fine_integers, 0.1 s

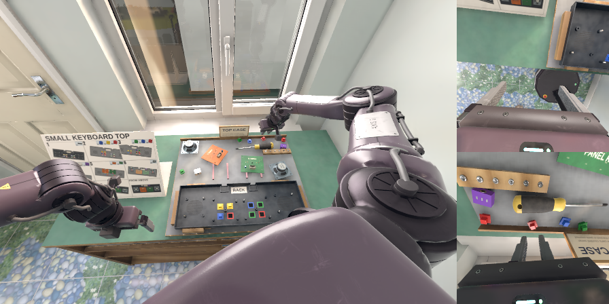R 563 -573 79, 38 -14 -91, 36 93 0, 24. L 404 123 174, 0 0 -100, -50 -86 0, 110. Base. Head -33 51. Camera 120 -44 733, 52 -34 -78, -55 -84 0
56331,-57289,7863,4960,26851,-998,2387,40424,12308,17387,30332,-8163,-32,11000,0,0,0,-5798,8915

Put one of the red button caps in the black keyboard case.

56366,-57327,7712,4947,26837,-1045,2387,40418,12313,17377,30331,-8164,-36,11000,1,8,-2,-5798,8915
